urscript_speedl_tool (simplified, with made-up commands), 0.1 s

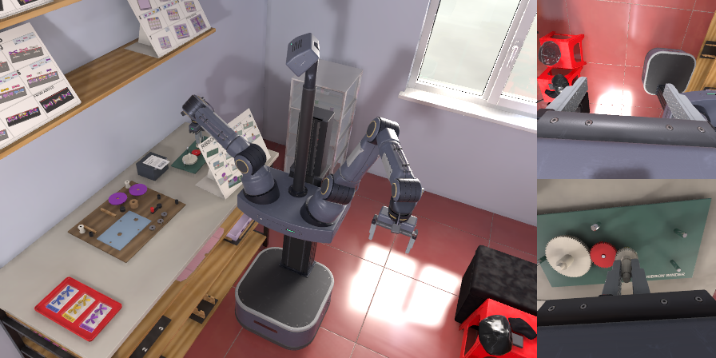R -324 1357 1939, 0 100 0, 38 0 92, 13. L 436 1033 939, 0 100 0, -89 0 45, 110. Base. Camera 1441, 3 64 77, 100 -4 0

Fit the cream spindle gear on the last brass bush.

right: speedl(in_tool([0.001, 0.005, 0.004, 0.00, 0.00, 0.00]), a=5)
right: rq_move(238)
left: speedl(in_tool([0.000, 0.000, 0.000, 0.00, 0.00, 0.00]), a=5)
left: rq_move(0)
set_base([0.000, 0.000, 0.00])
